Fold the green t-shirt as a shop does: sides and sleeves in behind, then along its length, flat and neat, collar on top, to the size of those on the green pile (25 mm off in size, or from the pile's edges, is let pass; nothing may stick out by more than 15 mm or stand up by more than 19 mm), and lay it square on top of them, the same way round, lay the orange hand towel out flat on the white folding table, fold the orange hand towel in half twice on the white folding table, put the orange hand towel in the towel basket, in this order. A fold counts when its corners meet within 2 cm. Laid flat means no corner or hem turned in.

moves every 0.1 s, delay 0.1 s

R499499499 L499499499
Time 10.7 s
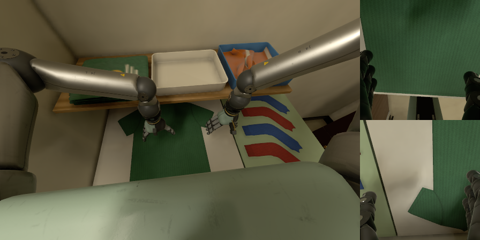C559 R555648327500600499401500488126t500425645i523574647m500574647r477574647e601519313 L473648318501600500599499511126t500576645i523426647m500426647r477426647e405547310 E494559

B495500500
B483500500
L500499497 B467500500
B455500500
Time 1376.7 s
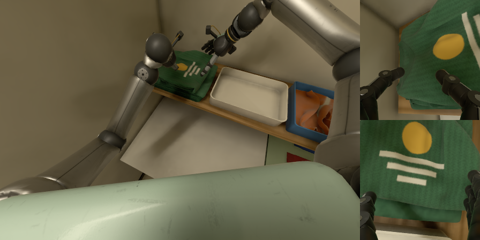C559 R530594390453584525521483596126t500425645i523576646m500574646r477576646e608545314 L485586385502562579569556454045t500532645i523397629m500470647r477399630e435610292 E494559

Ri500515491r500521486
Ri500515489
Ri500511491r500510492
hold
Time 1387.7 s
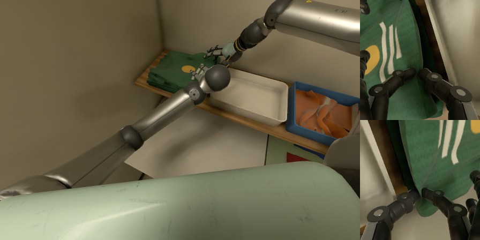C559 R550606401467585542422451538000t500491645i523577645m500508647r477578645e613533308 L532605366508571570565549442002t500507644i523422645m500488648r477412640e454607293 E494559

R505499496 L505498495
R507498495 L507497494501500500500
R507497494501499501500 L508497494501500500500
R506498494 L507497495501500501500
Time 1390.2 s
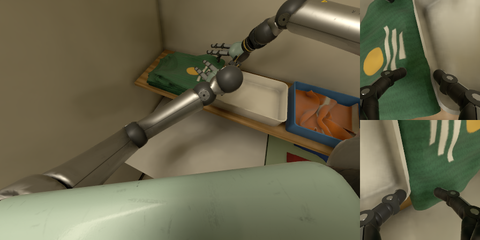C559 R556604398466584542422450538039t500471645i523602629m500527646r477603629e618533303 L539603362508571570564550442038t500529645i523398629m500473646r477398629e458604295 E494559

R499497498500500499500 L499497498
R499497499 L499497499499500499500
R499498499 L499498499
R499498498 L499498498
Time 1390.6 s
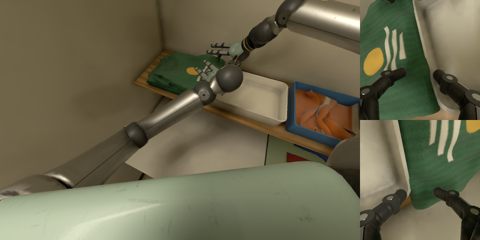C559 R556603398467585542422451538038t500471645i523602629m500527646r477603629e617533304 L539602363509572569565549441038t500529645i523398629m500473646r477397629e459604295 E494559

hold
R499498498500500499500
L499499499
hold
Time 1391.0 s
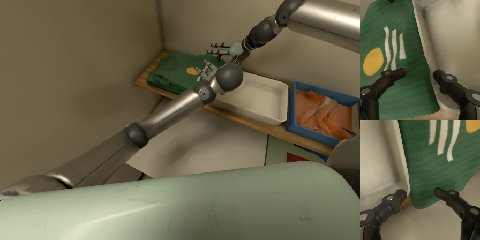C559 R556603398468585542421451538038t500471645i523602629m500527646r477603629e617532304 L539602362509572569565549441038t500529645i523398629m500473646r477397629e459604295 E494559

hold
hold
R499489499500500501500t500502500m500498500 L499492497
R499479499t500503499m500496499 L498485497
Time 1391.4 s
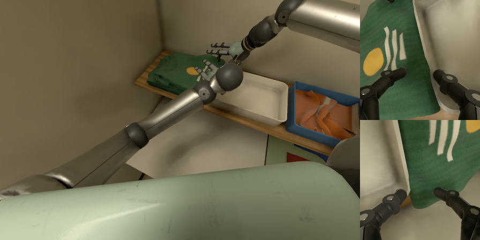C559 R557602398467585541421451538038t500472645i523602629m500527646r477603629e617532303 L539601362509572569565549441038t500529645i523398629m500473646r477397629e459603295 E494559

R498476499500500501500t500511497i500498502m500484495r500496503 L497482497501500501500
R497479499500501501500t500502500i500500499m500498500r500500501 L497483497
R496484500499503503500t500506499i500499500m500493499r500499501 L497485497
R496489500497505504500t500497502i500502498m500506503r500502499 L496489497501501500500
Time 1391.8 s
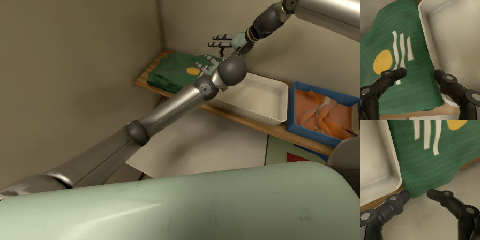C559 R556593399466584542424449540025t500477644i523600632m500519645r477601630e617529303 L538594362508571570564550442038t500529645i523398629m500473646r477397629e461601296 E494559

R495491501496507504500i500504496r500501499 L495491498501501501500
R493491502496507504500t500497501i500504496 L493492499
R491491503495508505500i500504496 L492491499501500501500
R490492503495508505500e489494508 L489491499502501501500
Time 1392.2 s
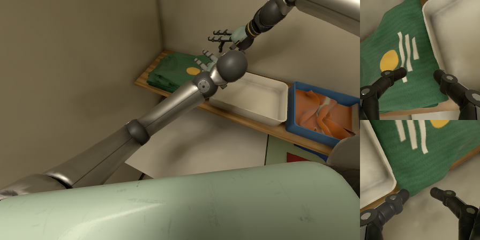C559 R554590400465585540432447552030t500475645i523599632m500523647r477602629e614528305 L536591361508570571563551442038t500529645i523398629m500473646r477397629e460601297 E494559

R488492503495508505500i500504496m500501500 L487492500501501502500
R486492504495509505500 L485493501501500502500
R485493505495509505500 L483493502501500501500
R484494506495509505500 L481494504501501501500
